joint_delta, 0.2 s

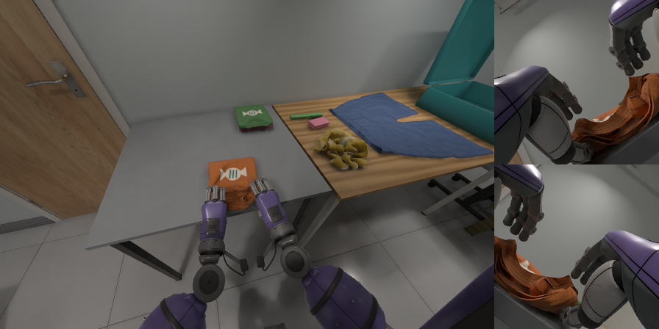R joints 10 22 -26 113 -105 -24 110, 465 -102 821, 86 10 -51, 49 14 86, 42, tips 15 19 124, 21 75 125, 4 75 125, -12 76 121. L joints 20 17 -45 108 -94 -40 93, 464 13 821, 86 -7 -51, -50 13 -86, 42, tips 15 -18 124, 21 -76 125, 4 -75 125, -13 -76 122. Torso joints 404. Base. Head -11 47. Camera 174 -16 1283, 67 -14 -73, -20 -98 0

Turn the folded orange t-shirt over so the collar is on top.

R471497510525516510472505t500497500i500503500m500502500r500503500 L477504499525509498482503t500502500i500499500m500498500r500498500 B500500500 E501500
